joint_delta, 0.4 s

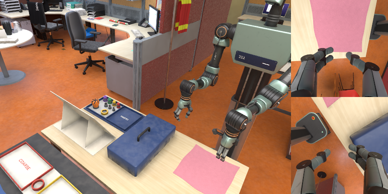R joints 6 0 100 0 -108 26, 440 -232 140, -3 1 -100, 90 -43 -3, 46, tips 0 -32 146, 12 31 147, -12 31 147. L joints 42 -14 53 -10 -99 8, 604 108 190, -5 0 -100, -100 0 5, 31, tips 0 25 146, 12 -23 147, -12 -24 147. Torso joints 932. Base. Camera 1396 248 966, -64 -54 -55, -67 74 4

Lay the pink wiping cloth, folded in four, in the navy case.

R501503498505501501501t500500500i500500500m500500500 L502499495498502502500t500500500i500500500m500500500 B489533522
